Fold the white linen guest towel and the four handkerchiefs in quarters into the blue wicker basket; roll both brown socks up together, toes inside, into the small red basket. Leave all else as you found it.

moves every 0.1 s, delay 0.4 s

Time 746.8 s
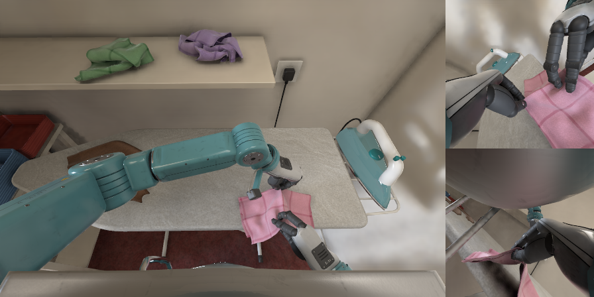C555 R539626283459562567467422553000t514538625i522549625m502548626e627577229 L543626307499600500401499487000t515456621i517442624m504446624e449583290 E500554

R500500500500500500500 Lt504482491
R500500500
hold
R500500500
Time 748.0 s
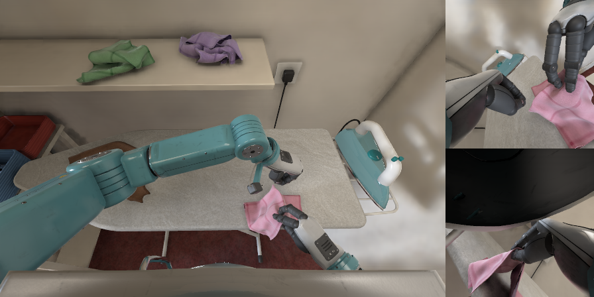C555 R539621285459566563464425555000t514538625i522549625m502548626e630571230 L542622309499600500401499484000t516452621i519442626m504448624e449580291 E500554

Lt502481492i498513495m500506497
Lt501491496i499508497m500502499
Lt501500499i501502499m500499500
L500499500t501500499i501502499
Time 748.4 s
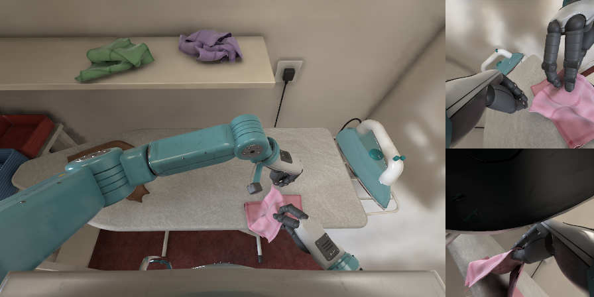C555 R539621285459566563464425555000t514538625i522549625m502548626e630572230 L542622309499600500401499484000t515456624i521447625m504449625e449581291 E500554

L500497501t500507501i501494501m500492502
L500494502t500519502i501487501m499482502
L500491501t500525501i501478501m500478501
L500490501t500521500i499483500m500485499
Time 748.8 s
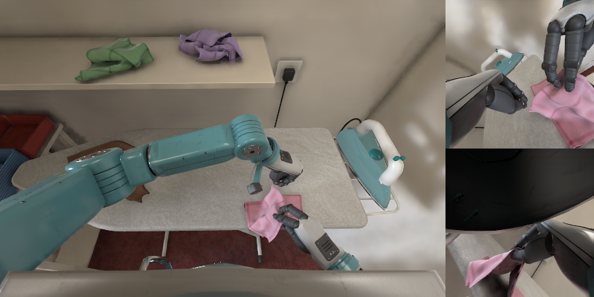C555 R539621285459566563464425555000t514538625i522549625m502548626e630572230 L542622308499600500401499484000t515456623i521447625m504450625e449581291 E500554

L500490501500499500500i499488499m501489499
L499491500500497500500
L495493495500493500500t501501500
L492495491500489499500
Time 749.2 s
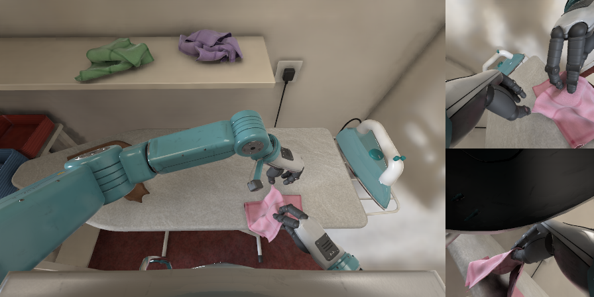C555 R539621285459566563464425555000t514538625i522549625m502548626e630572230 L542619309499600500401499484029t515475625i523431627m503431626e449580292 E500554

L492497489500487499500
L493499490500488500500
L496502493
L499505496500498500500
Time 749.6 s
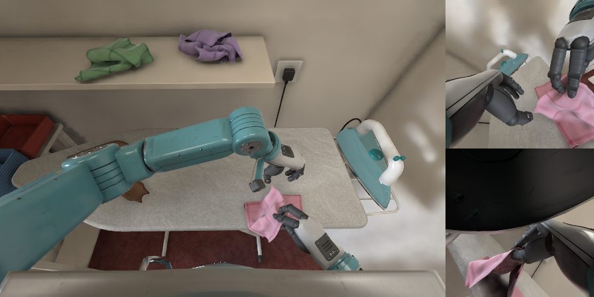C555 R539621285459566563464425555000t514538625i522549625m502548626e630572230 L541615308499600500402499479044t515483624i521424626m504424625e448579292 E500554

L500510497
L500513498
L500514499
L500514499
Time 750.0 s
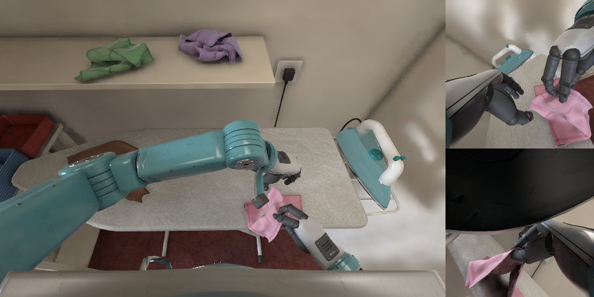C555 R539621285459566563464425555000t514538625i522549625m502548626e630572230 L538615304500600500407500464044t515482625i521424625m504424625e445583290 E500554

L500512500
L500508500
L500504500
hold
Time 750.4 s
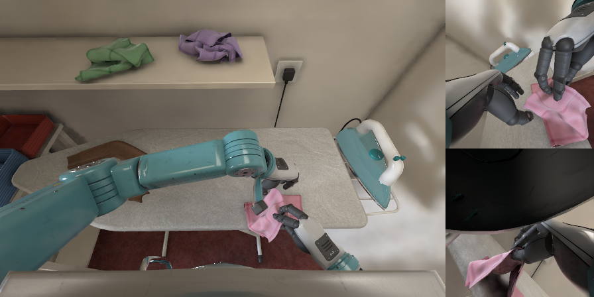C555 R539621285459566563464425555000t514538625i522549625m502548626e630572230 L539620303500600500407500464044t515482625i521424625m504424625e445585288 E500554

hold
hold
L500501500t500504500i500496500m500496500
L501503501
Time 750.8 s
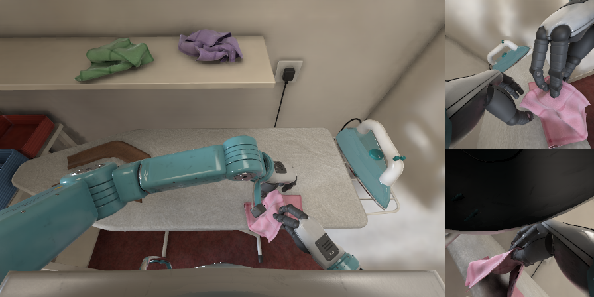C555 R539621285459566563464425555000t514538625i522549625m502548626e630572230 L539624303500600500407500464044t515482625i521424625m504424625e444586287 E500554

L502505501500499500500t500504500
L502506501500498500500
L503508502500498500500
L503509502500498500500
L503509502500498500500
L503509502500498500500
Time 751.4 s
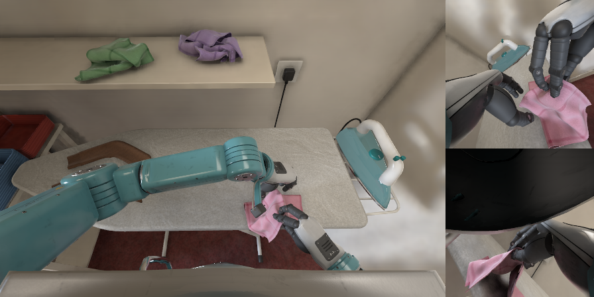C555 R539621285459566563464425555000t514538625i522549625m502548626e630572230 L539625304500600500407500463051t515486625i521420625m504420625e445587286 E500554

L503509502500498500500
L502507502500498500500
L502505501
L501504501500499500500
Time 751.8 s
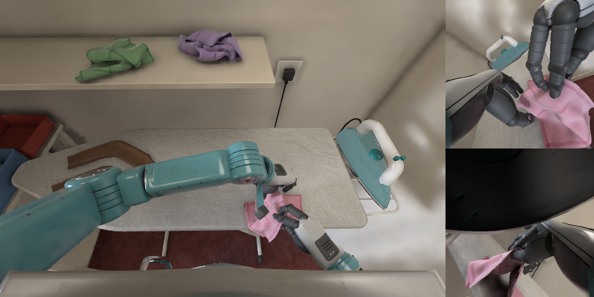C555 R539621285459566563464425555000t514538625i522549625m502548626e630572230 L540629304500600500408500460052t515487625i521420625m504420625e446588285 E500554

hold
hold
hold
Lt500494500i500505500m500505500
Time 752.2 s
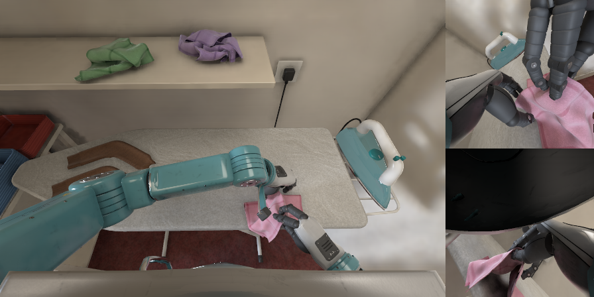C555 R539621285459566563464425555000t514538625i522549625m502548626e630572230 L541632305500600500409500458052t515487625i521420625m504420625e448589284 E500554

hold
Lt500494500i500505500m500505500
Lt500495500i500505500m500505500
Lt500496500i500505500m500505500
Lt500496500i500505500m500505500
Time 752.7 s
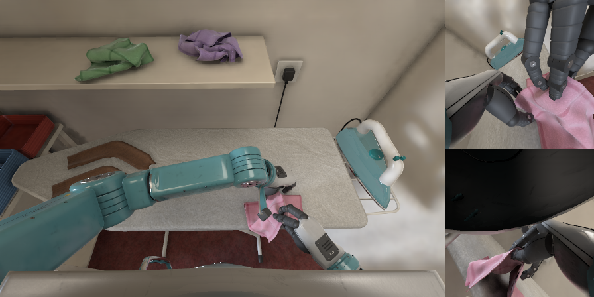C555 R539621285459566563464425555000t514538625i522549625m502548626e630572230 L541632305500600500409500458047t515484625i521422626m504422625e448589284 E500554

Lt500496500i500506500m500505500
Lt500495500i500505500m500505500
Lt500495500i500506500m500505500
Lt500495500i500506500m500505500
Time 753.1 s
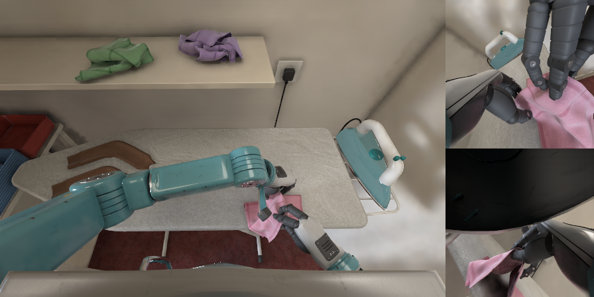C555 R539621285459566563464425555000t514538625i522549625m502548626e630572230 L541632305500600500409500458037t515479625i521427626m504428625e448589284 E500554

Lt500495500i500506500m500505500
Lt500495500i500506500m500505500
Lt500495500i500506500m500505500
Lt500495500i500506500m500505500
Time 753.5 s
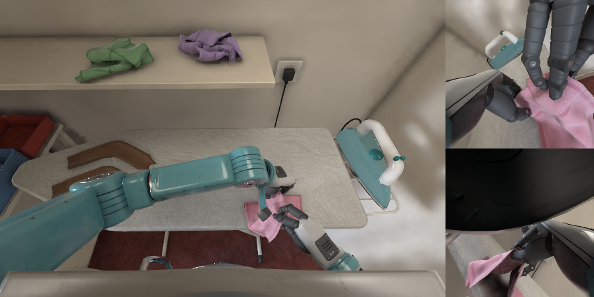C555 R539621285459566563464425555000t514538625i522549625m502548626e630572230 L541632305500600500409500458024t515473625i521435626m504434625e448589284 E500554

Lt499495500i500506500m500505500
Lt499494500i500506500m500506500
Lt500494500i500507500m500506500
Lt500494500i500507499m500506500
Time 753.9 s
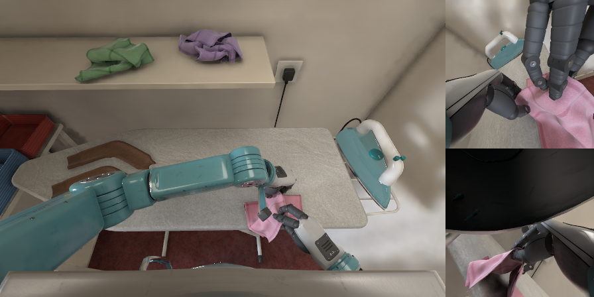C555 R539621285459566563464425555000t514538625i522549625m502548626e630572230 L541632305500600500409500458013t516468625i521441626m504439626e448589284 E500554

Lt500493499m500506499
Lt500496499i499506498m500507499
Lt501483495i498511496m500505497
Lt503472489i497518492m501509495
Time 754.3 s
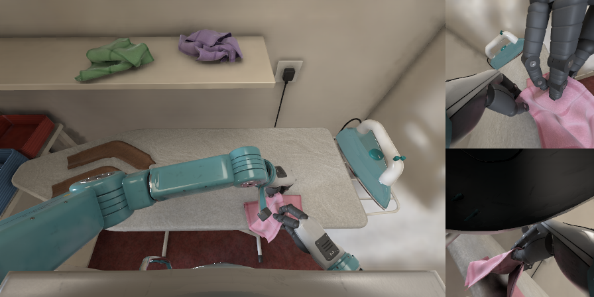C555 R539621285459566563464425555000t514538625i522549625m502548626e630572230 L541632305500600500409500458002t515464625i522447626m504446626e448589284 E500554

Lt504462482i496524488m501511492
Lm501512493
Li496524488
hold
hold
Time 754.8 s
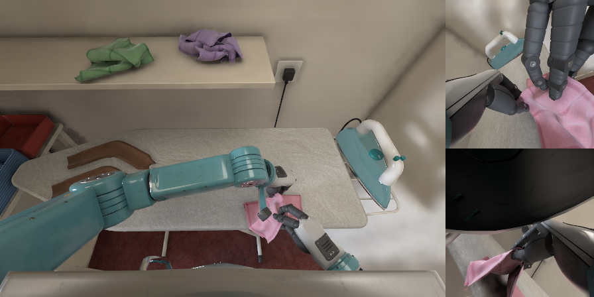C555 R539621285459566563464425555000t514538625i522549625m502548626e630572230 L541632305500600500409500458000t515464626i522448626m504449627e448589284 E500554

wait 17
L500498500500501500500
R500499500 L500496501500502500500
Ri496478488 L500493502500503500500
R500499500500499500500 L500490502500504500500
L500488502500504500500
R500499500500499500500 L501487502500505500500
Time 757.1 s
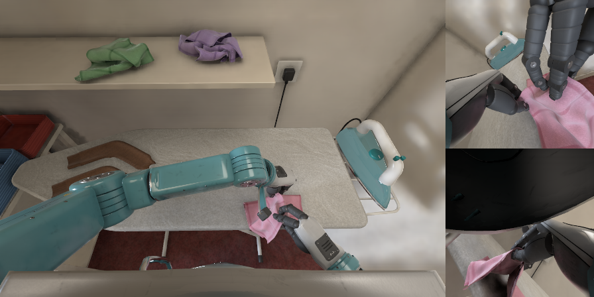C555 R539621285459566563464425555000t514538625i522549625m502548626e630572230 L541632305500600500409500459000t516462626i522448626m506449626e448589284 E500554

R500499500500499500500 L501487502500506500500
R500499501500499500500 L500487502500506500500
R500499501500499500500 L500487502500505500500
L500489502500504500500
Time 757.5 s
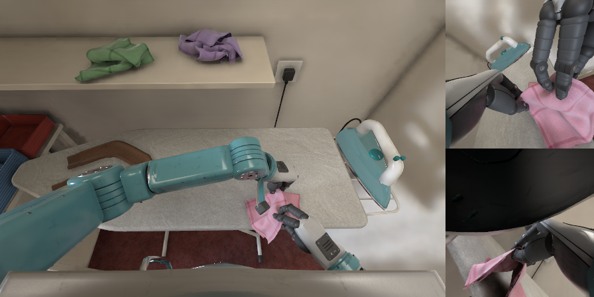C555 R539620285458566562463425555000t514539625i522549625m502548626e631572230 L541628306500600500407500463000t516462626i522448626m506449626e447587286 E500554

L500492502500503500500
R500499500500499500500 L500495501
hold
hold
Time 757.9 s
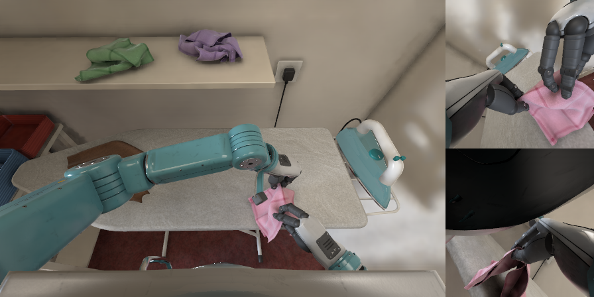C555 R539620285457566562463425554000t514539625i522549625m502548626e631571231 L541622307500600500404500471000t516462626i522448626m506449626e447584289 E500554

hold
L500499500
R500497500e500497496 L500496500e501496500
R500490500e499491492 L500488500500501500500e503492496
R500482499e499484490 L500481500e504488492
R500477499e499480490 L500477500e505486491
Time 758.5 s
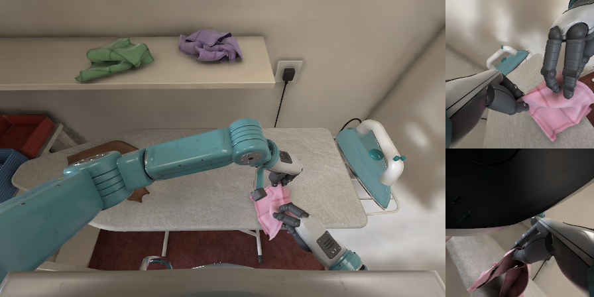C555 R539620285456566561462425554000t514539625i522549625m502548626e631570231 L541620307500600500404500474000t516462626i522448626m506449626e448582290 E500554

R500477499e499480491 L500478500e505485491
R500482500e498483491 L500482500e504486491
R500490500e497489492 L500490501e503491492
Re498497495 Le503498495
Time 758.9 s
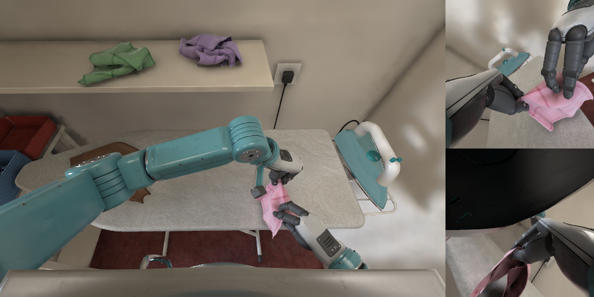C555 R539619286456566561462425554000t514539625i522549625m502548626e631571229 L541619308500600500403500474000t516462626i522448626m506449626e448583289 E500554

hold
hold
R500499500
hold
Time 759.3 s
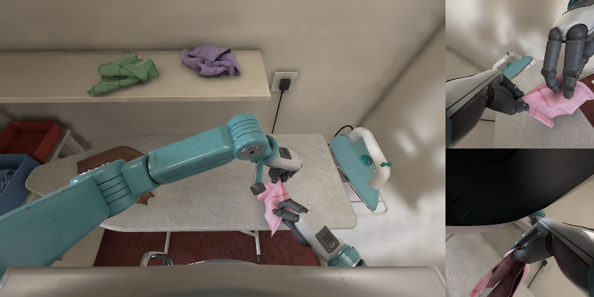C555 R539620287456566561462425554000t514539625i522549625m502548626e630572227 L541620310500600500403500474000t516462626i522448626m506449626e450586287 E500554

hold
hold
hold
hold
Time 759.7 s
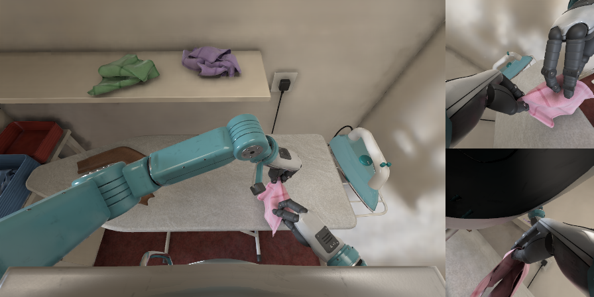C555 R539620287456566561462425554000t514539625i522549625m502548626e630572226 L541620310500600500403500474000t516462626i522448626m506449626e450587287 E500554

hold
hold
hold
hold
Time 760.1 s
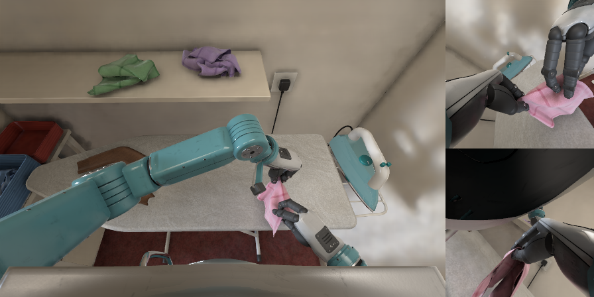C555 R539620287456566561462425554000t514539625i522549625m502548626e630572226 L542620310500600500403500474000t516462626i522448626m506449626e450587287 E500554

hold
hold
hold
hold
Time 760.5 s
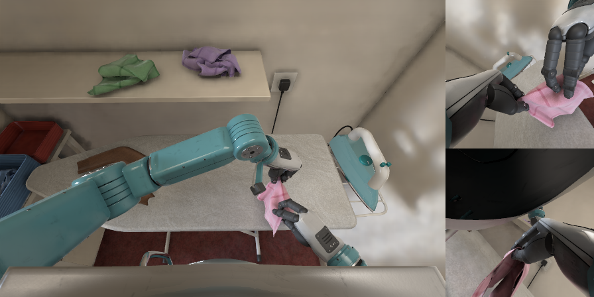C555 R539620287456566561462425554000t514539625i522549625m502548626e630572226 L542620310500600500403500474000t516462626i522448626m506449626e450587287 E500554

hold
hold
hold
R499499502499499499500 L498499502500498500500
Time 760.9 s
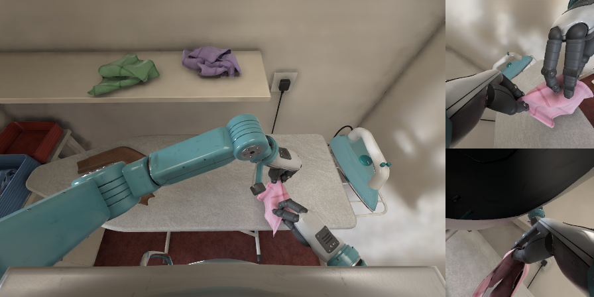C555 R539620287456566561462425554000t514539625i522549625m502548626e630572226 L542620310500600500403500474000t516462626i522448626m506449626e450587287 E500554

R497498505497498498500 L495498505500497500500
R495497509496496496500 L491496508500496500500
R493496511495495495500 L488495511499495500500
R490494513494494494500 L484495512499493500500
R487494513493492494500 L481495512500492500500
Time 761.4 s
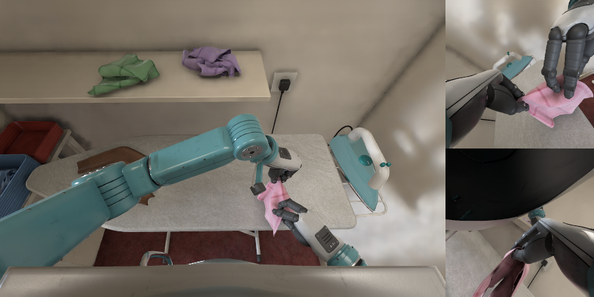C555 R539620287456566561462425554000t514539625i522549625m502548626e630572227 L541620310500600500403500474000t516462626i522448626m506449626e450587287 E500554

R485493513492492494500 L478495512500492501500
R483493513492492494500 L477494512500492501500
R481494512493491494500 L475494510500491500500
R479494511494490494500 L472495508500490500500
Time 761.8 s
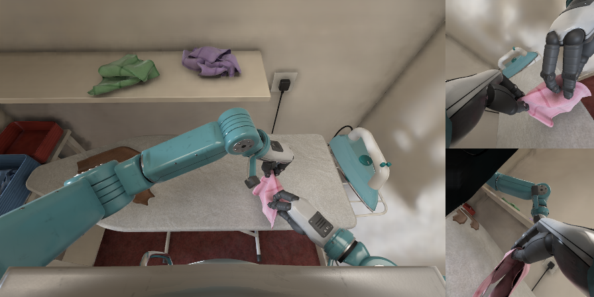C555 R536618292458574553452433556000t514539625i522549625m502548626e631571230 L536618314500600500406500466000t515462626i522448626m506449626e446586287 E500554

R476494510495490494500 L469495508500490500500
R474494510495490494500 L466495508500490500500
R472495510495490494500 L464495507500490500500
R470495509495490493500 L462495506500490501500
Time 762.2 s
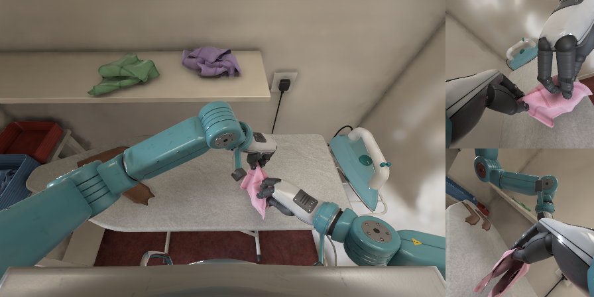C555 R528616297459582539439443556000t514539625i522549625m502548626e629572242 L526615319500600500411500454000t515462626i522448626m506449626e438587287 E500554

R469495507496490493500 L462496504499490500500
R469495505496490494500 L462497503499489500500
R469496503496490495500e472488540 L462497502500489500500
R469497501497491495500e471488537 L462497500500489501500
